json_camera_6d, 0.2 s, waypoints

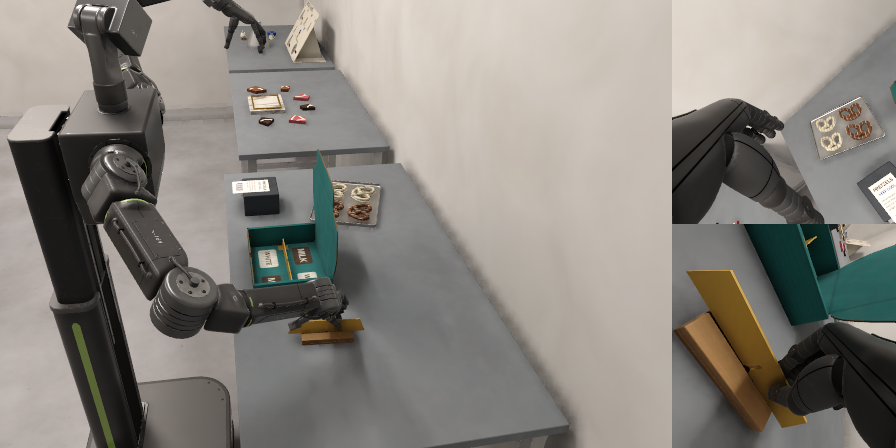R 4 232 1317, 39 73 56, -19 -53 82, 0, tips 13 34 104, 19 45 105, 5 44 105, -8 34 53, -17 33 48. L -257 -504 1582, -3 84 54, -99 6 -16, 81, tips 13 10 103, 18 -89 104, 3 -90 105, -11 -90 102, -24 -88 86. Base. Camera 945, 3 -84 -54
{"right": {"position": [0.004, 0.232, 1.317], "rotation": [-0.903, 0.426, 0.066, -0.191, -0.533, 0.824], "gripper": 0.000, "thumb": [0.013, 0.034, 0.104], "index": [0.019, 0.045, 0.105], "middle": [0.005, 0.044, 0.105], "ring": [-0.008, 0.034, 0.053], "little": [-0.017, 0.033, 0.048]}, "left": {"position": [-0.257, -0.504, 1.582], "rotation": [0.167, 0.534, -0.829, -0.986, 0.065, -0.156], "gripper": 0.081, "thumb": [0.013, 0.010, 0.103], "index": [0.018, -0.089, 0.104], "middle": [0.003, -0.090, 0.105], "ring": [-0.011, -0.090, 0.102], "little": [-0.024, -0.088, 0.086]}, "base": [0.000, 0.000, 0.000]}

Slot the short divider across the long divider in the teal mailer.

{"right": {"position": [0.005, 0.193, 1.293], "rotation": [-0.902, 0.426, 0.066, -0.191, -0.533, 0.825], "gripper": 0.000, "thumb": [0.014, 0.043, 0.100], "index": [0.018, 0.040, 0.103], "middle": [0.005, 0.037, 0.101], "ring": [-0.008, 0.034, 0.051], "little": [-0.017, 0.034, 0.047]}, "left": {"position": [-0.257, -0.504, 1.583], "rotation": [0.167, 0.533, -0.830, -0.986, 0.066, -0.156], "gripper": 0.081, "thumb": [0.013, 0.010, 0.103], "index": [0.018, -0.089, 0.104], "middle": [0.003, -0.090, 0.105], "ring": [-0.011, -0.090, 0.102], "little": [-0.024, -0.088, 0.086]}, "base": [0.000, 0.000, 0.000]}
